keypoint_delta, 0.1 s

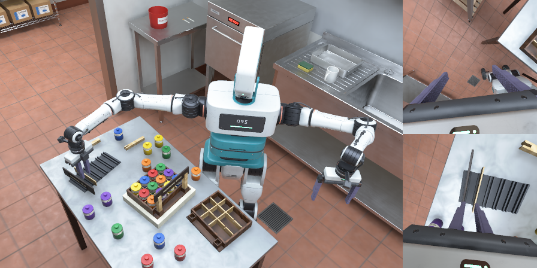R -511 1312 1076, 0 100 0, 53 0 85, 26. L 574 1157 847, 0 100 0, -100 0 9, 128. Base. Camera 1406, 3 69 72, 100 -4 0

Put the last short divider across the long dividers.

R483511529497499503501499500 L500500500 B500500500
